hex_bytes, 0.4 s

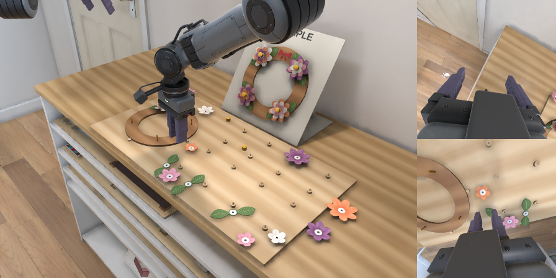R -78 537 796, 0 100 -1, 60 -1 -80, 25. L -409 390 1436, 22 89 39, 87 0 -49, 94. Base. Camera 612, 0 57 82, 100 0 0

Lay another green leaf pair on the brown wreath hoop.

643C1E83A80F80C7C6BD2800800800800800800000800800800
